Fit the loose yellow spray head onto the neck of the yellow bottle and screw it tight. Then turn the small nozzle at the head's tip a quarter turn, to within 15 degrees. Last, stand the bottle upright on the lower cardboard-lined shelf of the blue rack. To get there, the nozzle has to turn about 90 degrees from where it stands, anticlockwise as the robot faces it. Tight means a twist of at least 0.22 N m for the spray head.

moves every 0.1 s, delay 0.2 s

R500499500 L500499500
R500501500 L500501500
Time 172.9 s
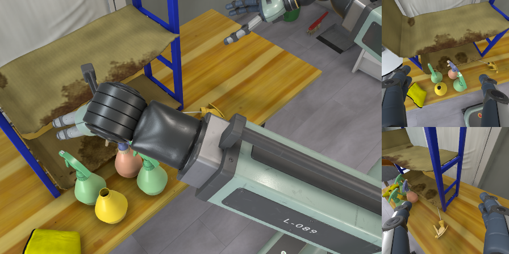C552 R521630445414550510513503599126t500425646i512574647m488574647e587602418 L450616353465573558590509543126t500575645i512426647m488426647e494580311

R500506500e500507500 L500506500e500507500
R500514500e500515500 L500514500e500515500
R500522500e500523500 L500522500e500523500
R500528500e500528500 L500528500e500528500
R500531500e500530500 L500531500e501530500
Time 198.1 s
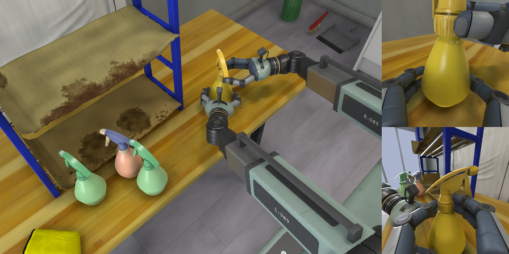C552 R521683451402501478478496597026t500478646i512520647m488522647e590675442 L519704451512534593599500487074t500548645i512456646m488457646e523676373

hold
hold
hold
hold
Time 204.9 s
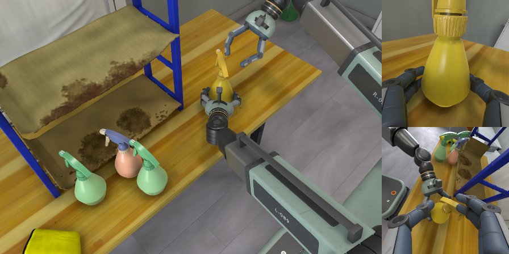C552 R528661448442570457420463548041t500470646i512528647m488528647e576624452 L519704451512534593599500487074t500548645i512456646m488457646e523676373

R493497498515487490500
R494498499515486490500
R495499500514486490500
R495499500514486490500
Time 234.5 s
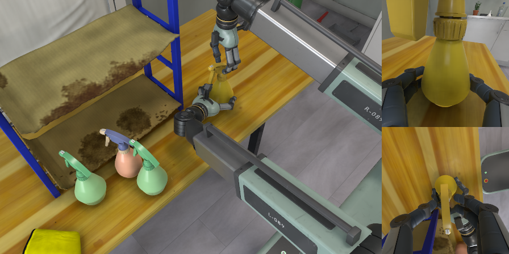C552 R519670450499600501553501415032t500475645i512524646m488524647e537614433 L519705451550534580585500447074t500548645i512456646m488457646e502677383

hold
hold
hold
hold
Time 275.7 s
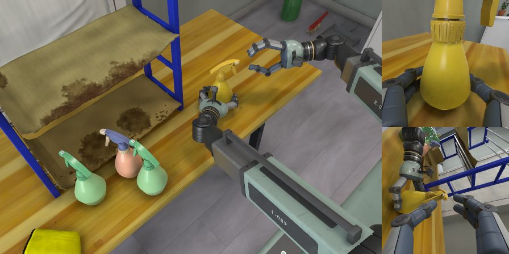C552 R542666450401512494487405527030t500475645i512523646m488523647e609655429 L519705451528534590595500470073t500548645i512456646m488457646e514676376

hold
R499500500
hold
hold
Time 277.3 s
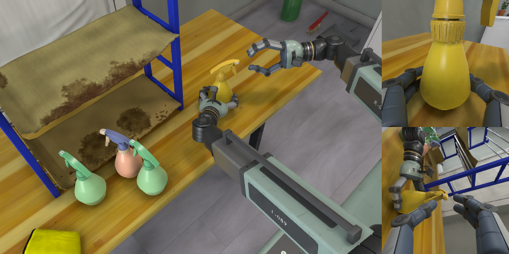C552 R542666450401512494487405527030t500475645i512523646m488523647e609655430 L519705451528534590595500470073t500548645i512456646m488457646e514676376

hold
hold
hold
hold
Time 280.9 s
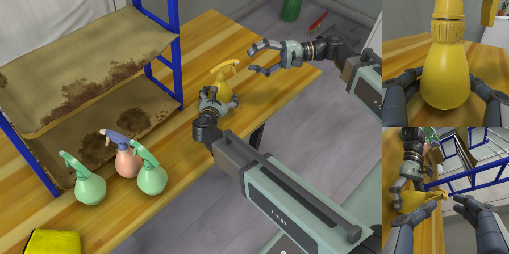C552 R542666450401512494487405527030t500475645i512523646m488523647e609655430 L519705451528534590595500470073t500548645i512456646m488457646e514676376

hold
hold
hold
hold
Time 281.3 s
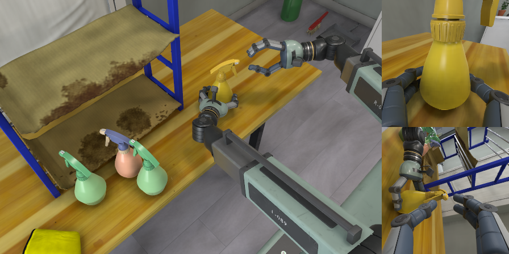C552 R542666450401512494487405527030t500475645i512523646m488523647e609655430 L519705451528534590595500470073t500548645i512456646m488457646e514676376

hold
hold
hold
hold
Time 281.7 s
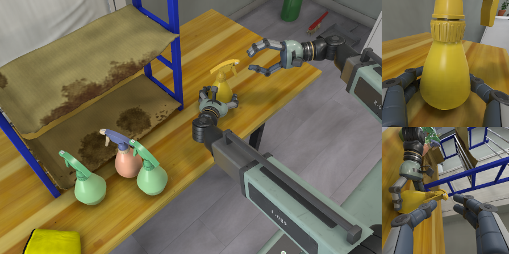C552 R542666450401512494487405527030t500475645i512523646m488523647e609655430 L519705451528534590595500470073t500548645i512456646m488457646e514676376

hold
hold
hold
hold
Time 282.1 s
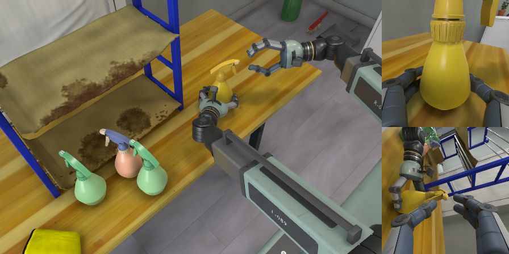C552 R542666450401512494487405527030t500475645i512523646m488523647e609655430 L519705451528534590595500470073t500548645i512456646m488457646e514676376

hold
hold
hold
hold
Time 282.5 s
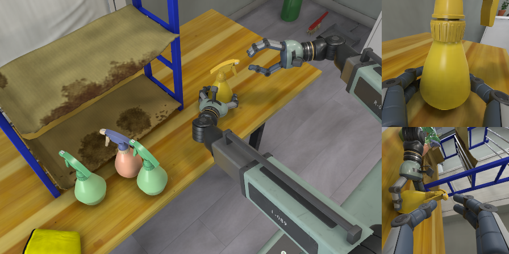C552 R542666450401512494487405527030t500475645i512523646m488523647e609655430 L519705451528534590595500470073t500548645i512456646m488457646e514676376

hold
hold
hold
hold
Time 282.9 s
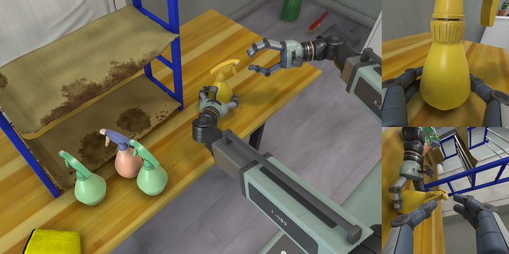C552 R542666450401512494487405527030t500475645i512523646m488523647e609655430 L519705451528534590595500470073t500548645i512456646m488457646e514676376

hold
hold
hold
hold
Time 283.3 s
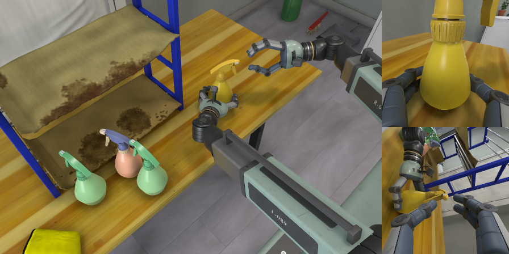C552 R542666450401512494487405527030t500475645i512523646m488523647e609655430 L519705451528534590595500470073t500548645i512456646m488457646e514676376

hold
hold
hold
hold
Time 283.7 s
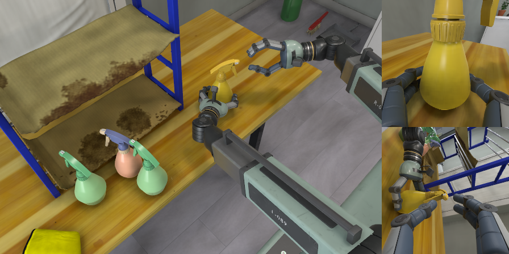C552 R542666450401512494487405527030t500475645i512523646m488523647e609655430 L519705451528534590595500470073t500548645i512456646m488457646e514676376

hold
hold
hold
hold
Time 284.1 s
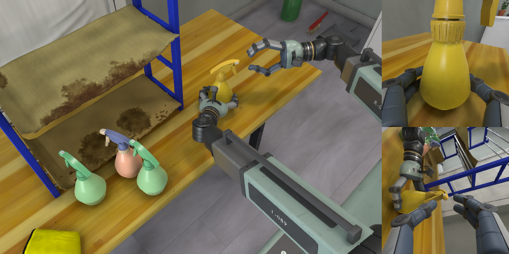C552 R542666450401512494487405527030t500475645i512523646m488523647e609655430 L519705451528534590595500470073t500548645i512456646m488457646e514676376

hold
hold
hold
hold
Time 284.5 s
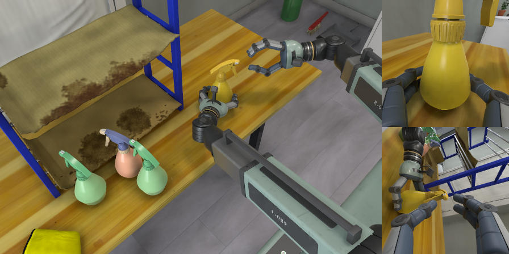C552 R542666450401512494487405527030t500475645i512523646m488523647e609655430 L519705451528534590595500470073t500548645i512456646m488457646e514676376

hold
hold
hold
hold
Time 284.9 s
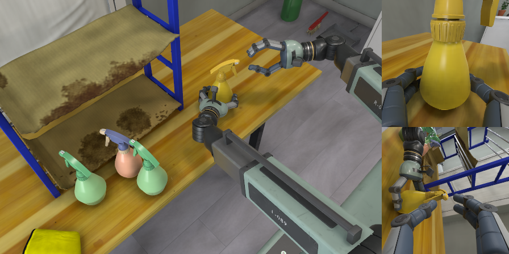C552 R542666450401512494487405527030t500475645i512523646m488523647e609655430 L519705451528534590595500470073t500548645i512456646m488457646e514676376

hold
hold
hold
hold
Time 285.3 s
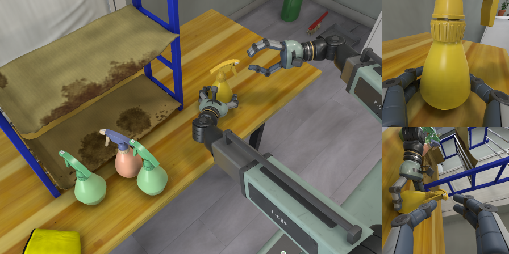C552 R542666450401512494487405527030t500475645i512523646m488523647e609655430 L519705451528534590595500470073t500548645i512456646m488457646e514676376

hold
hold
hold
hold
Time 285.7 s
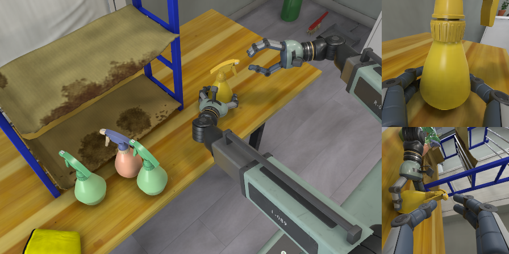C552 R542666450401512494487405527030t500475645i512523646m488523647e609655430 L519705451528534590595500470073t500548645i512456646m488457646e514676376

hold
hold
hold
hold
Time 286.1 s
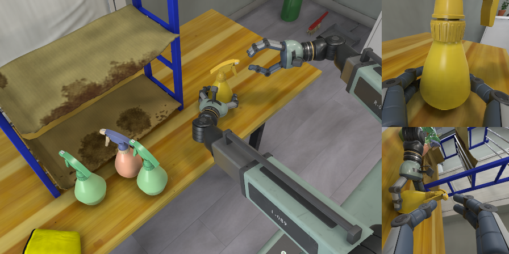C552 R542666450401512494487405527030t500475645i512523646m488523647e609655430 L519705451528534590595500470073t500548645i512456646m488457646e514676376

hold
hold
hold
hold
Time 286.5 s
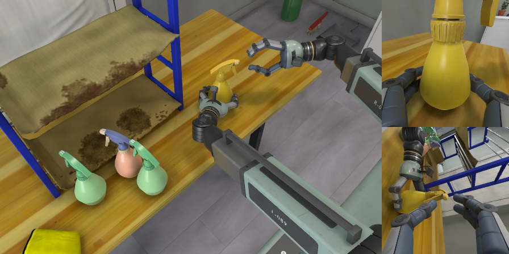C552 R542666450401512494487405527030t500475645i512523646m488523647e609655430 L519705451528534590595500470073t500548645i512456646m488457646e514676376

hold
hold
hold
hold
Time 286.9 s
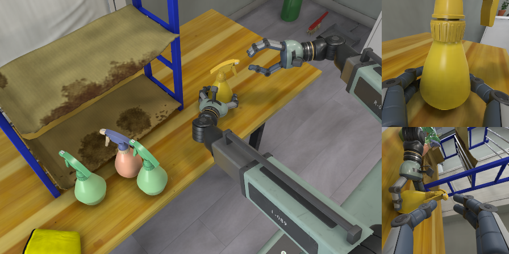C552 R542666450401512494487405527030t500475645i512523646m488523647e609655430 L519705451528534590595500470073t500548645i512456646m488457646e514676376

hold
hold
hold
hold
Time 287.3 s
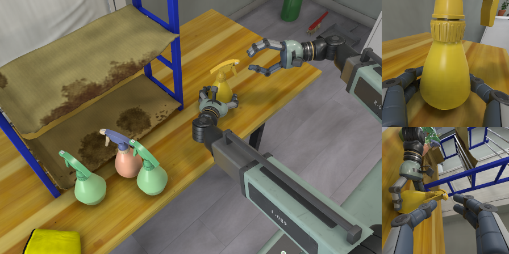C552 R542666450401512494487405527030t500475645i512523646m488523647e609655430 L519705451528534590595500470073t500548645i512456646m488457646e514676376

hold
hold
hold
hold
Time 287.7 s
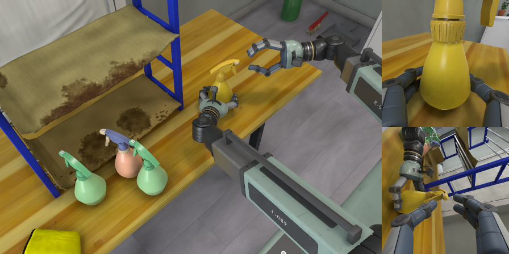C552 R542666450401512494487405527030t500475645i512523646m488523647e609655430 L519705451528534590595500470073t500548645i512456646m488457646e514676376

hold
hold
hold
hold
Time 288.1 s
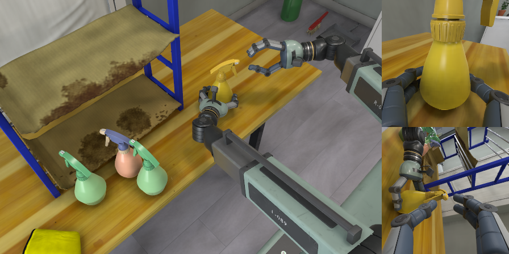C552 R542666450401512494487405527030t500475645i512523646m488523647e609655430 L519705451528534590595500470073t500548645i512456646m488457646e514676376

hold
hold
hold
hold
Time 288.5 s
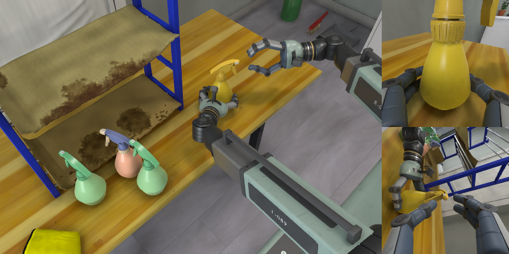C552 R542666450401512494487405527030t500475645i512523646m488523647e609655430 L519705451528534590595500470073t500548645i512456646m488457646e514676376

R505494503501501500500 L499495499
R511488507502503501500 L497491496500498500500
R522479515505506501500 L490485488499494501500
R531471521507508502500 L483481478499490501500
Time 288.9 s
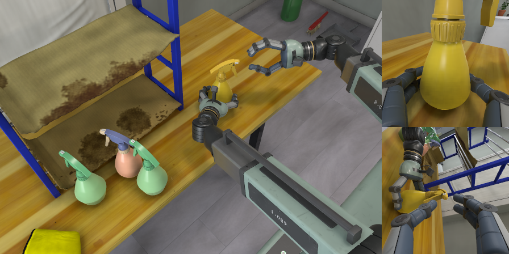C552 R543666451401512495487405527030t500475645i512523646m488523647e609655430 L519704451528534590595500470073t500548645i512456646m488457646e514676376

R538465525508510502500 L475478469500485501500
R538464525508510502500 L469478462501482501500
R532470520506509501500 L465479460501480501500
R523478515505506501500 L461481461501479501500
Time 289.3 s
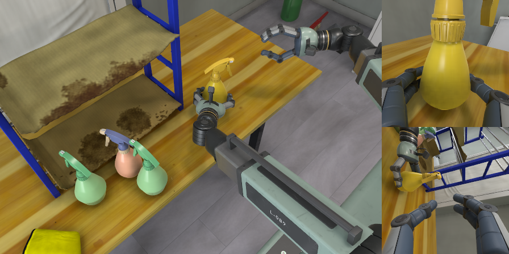C552 R555654459401510507491402519030t500475645i512523646m488523647e619647430 L511697442514535593599501485073t500548645i512456646m488457646e516669365

R512488508 L459483464501480501500
L456484468500481500500
R501498501500501500500 L454486474499482500500
L452486481498483499500
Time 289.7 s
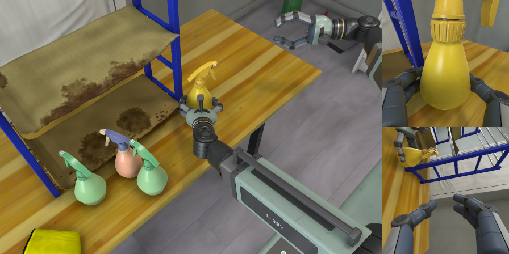C552 R561649463401509512493401515030t500475645i512523646m488523647e624643430 L496691430491534594600502509073t500548645i512456646m488457646e517664353

L450488489498484499500
L448490497498485498500
L447494506499485499500
L447498514499485499500
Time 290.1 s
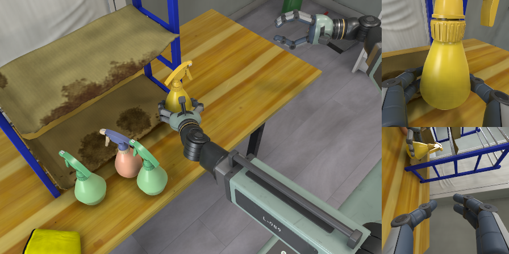C552 R561649463401509513493402516030t500475645i512523646m488523647e624643430 L481688425476536590597501525073t500548645i512456646m488457646e513661352

L449501523500486501500
L452503530501488502500
L456506532501490503500
L460508530501492502500
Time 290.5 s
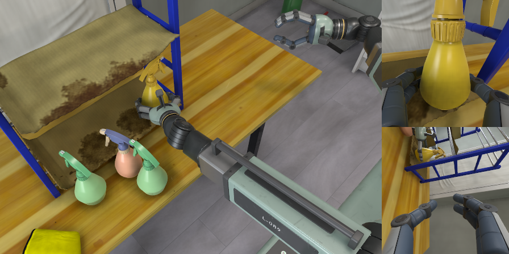C552 R561649463401510513493402516030t500475645i512523646m488523647e624643430 L462687431461537584591501541073t500548645i512456646m488457646e504660359

L469511522501494501500
L479513513501496500500
L490513505
L496511501
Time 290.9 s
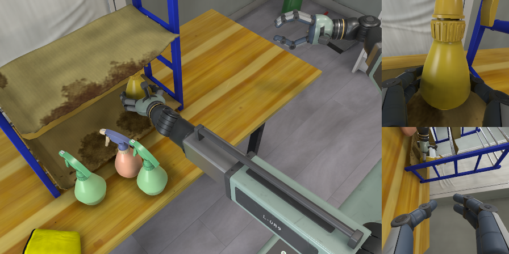C552 R561649463401510513493402516030t500475645i512523646m488523647e624643430 L449690441453535581587502550073t500548645i512456646m488457646e495664372

L499507500
L500504500
L500501500
hold
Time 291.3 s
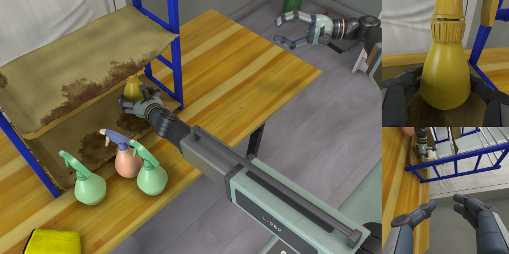C552 R561649463401510513493402516030t500475645i512523646m488523647e624643430 L448694442452535581586502551073t500548645i512456646m488457646e493668374

hold
hold
hold
hold
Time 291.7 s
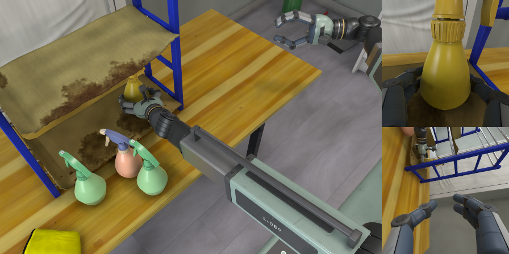C552 R561649463401509513493402516030t500475645i512523646m488523647e624643430 L448695442452535581586502551073t500548645i512456646m488457646e493668374

hold
hold
hold
hold
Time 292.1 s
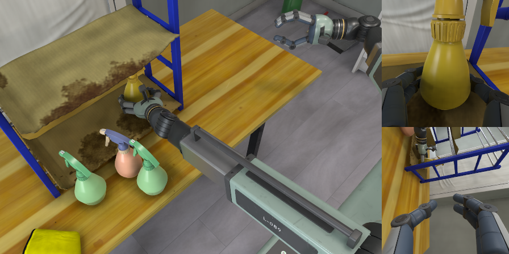C552 R561649463401509513493402516030t500475645i512523646m488523647e624643430 L448695442452535581586502551073t500548645i512456646m488457646e493668374

hold
hold
hold
hold
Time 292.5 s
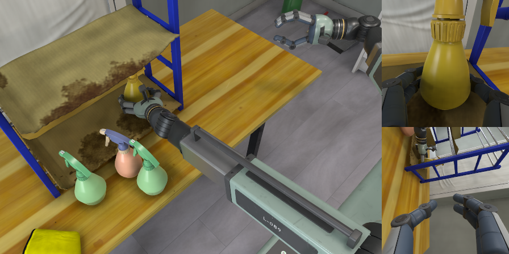C552 R561649463401509513493402516030t500475645i512523646m488523647e624643430 L448695442452535581586502551073t500548645i512456646m488457646e493668374

hold
hold
hold
hold
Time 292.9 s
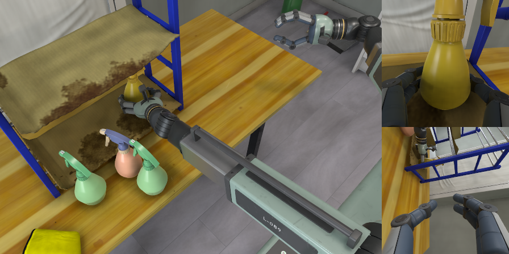C552 R561649463401509513493402516030t500475645i512523646m488523647e624643430 L448695442452535581586502551073t500548645i512456646m488457646e493668374

hold
hold
hold
hold
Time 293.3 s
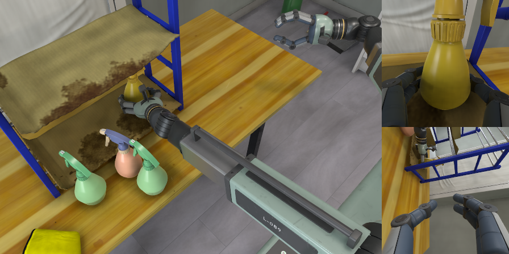C552 R561649463401509513493402516030t500475645i512523646m488523647e624643430 L448695442452535581586502551073t500548645i512456646m488457646e493668374

hold
hold
hold
hold
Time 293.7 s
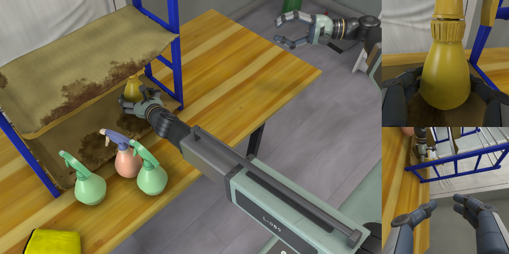C552 R561649463401509513493402516030t500475645i512523646m488523647e624643430 L448695442452535581586502551073t500548645i512456646m488457646e493668374

hold
hold
hold
hold
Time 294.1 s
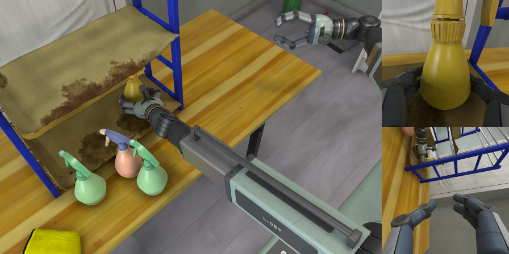C552 R561649463401509513493402516030t500475645i512523646m488523647e624643430 L448695442452535581586502551073t500548645i512456646m488457646e493668374

hold
hold
hold
hold
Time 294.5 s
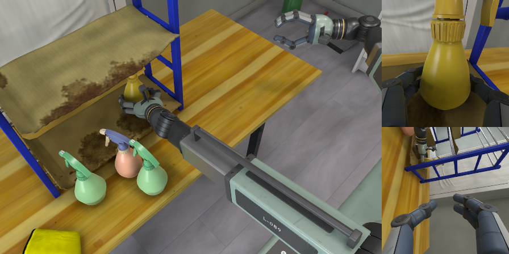C552 R561649463401509513493402516030t500475645i512523646m488523647e624643430 L448695442452535581586502551073t500548645i512456646m488457646e493668374

hold
hold
hold
hold
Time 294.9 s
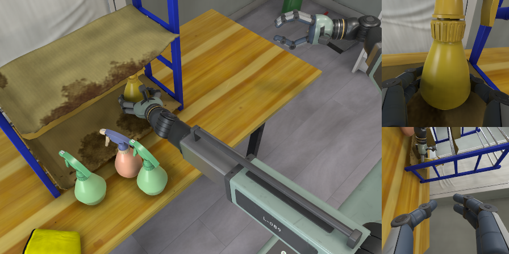C552 R561649463401509513493402516030t500475645i512523646m488523647e624643430 L448695442452535581586502551073t500548645i512456646m488457646e493668374

hold
hold
hold
hold
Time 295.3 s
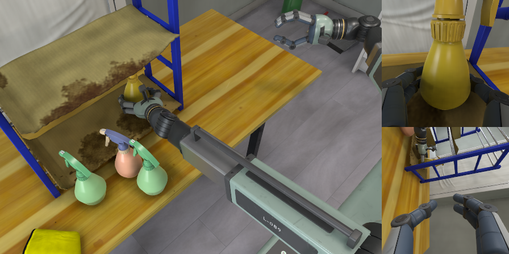C552 R561649463401509513493402516030t500475645i512523646m488523647e624643430 L448695442452535581586502551073t500548645i512456646m488457646e493668374

hold
hold
hold
hold
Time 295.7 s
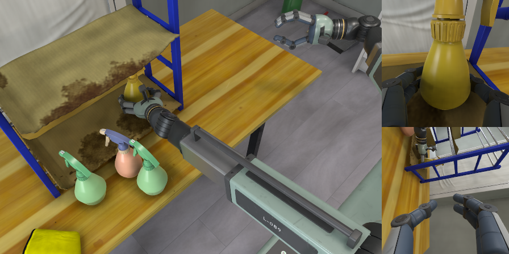C552 R561649463401509513493402516030t500475645i512523646m488523647e624643430 L448695442452535581586502551073t500548645i512456646m488457646e493668374

hold
hold
L500500499
L500501499
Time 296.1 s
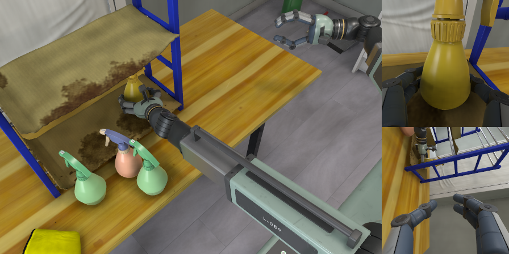C552 R561649463401509513493402516030t500475645i512523646m488523647e624643430 L448695442452535581586502551073t500548645i512456646m488457646e493668374

hold
L500501500
hold
hold
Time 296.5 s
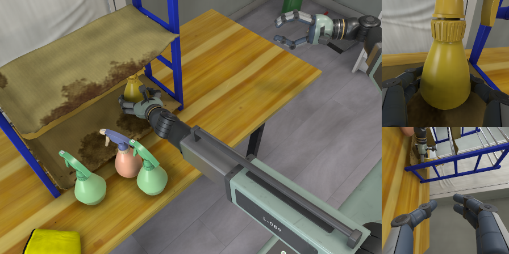C552 R561649463401509513493402516030t500475645i512523646m488523647e624643430 L448695442452535581586502551073t500548645i512456646m488457646e493668374

hold
hold
hold
hold
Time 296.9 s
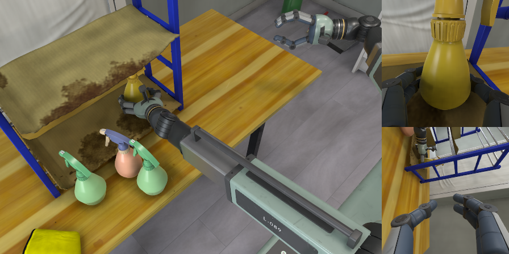C552 R561649463401509513493402516030t500475645i512523646m488523647e624643430 L448695442452535581586502551074t500548645i512456646m488457646e493668374

hold
hold
Lt500489500i500509500m500509500
Lt500497501i500500501m500500501
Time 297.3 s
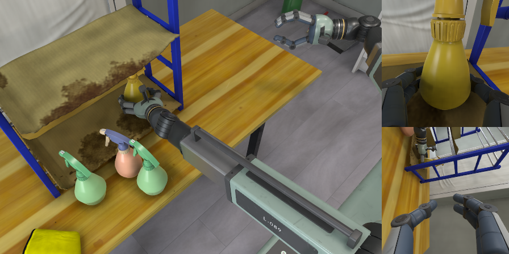C552 R561649463401509513493402516030t500475645i512523646m488523647e624643430 L448695442452535581586502551074t500548645i512456646m488457646e493668374

Lt500508501i500489501m500489501
Lt500512500i500486500m500485500
L499501500t500513500i500486499m500485499
Lt500507499i500492499m500492499
